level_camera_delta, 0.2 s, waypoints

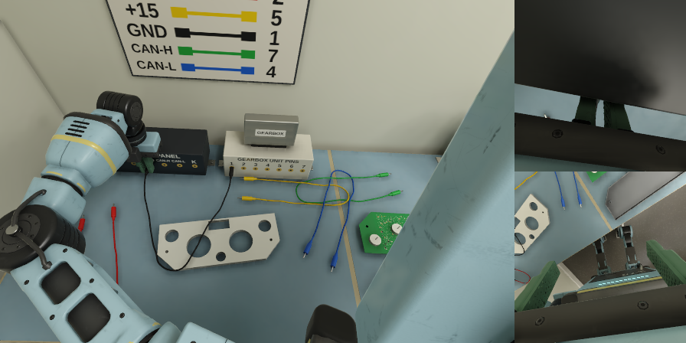R 272 224 160, 0 100 0, 93 0 -36, 110. L -277 612 473, 1 100 1, 100 -1 -1, 11. Base. Camera 662, 4 79 61, 100 -5 0

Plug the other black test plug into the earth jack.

R500500499 L500499499500500500517 B500500500
